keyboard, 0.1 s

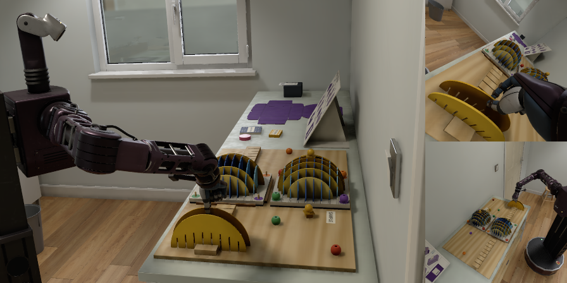R -40 568 1210, 0 100 -1, 22 1 98, 0, tips 17 34 105, 18 45 104, 5 33 54, -8 32 49, -18 32 46. Base. Camera 683, -2 30 95, 100 6 0

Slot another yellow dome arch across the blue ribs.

> r5
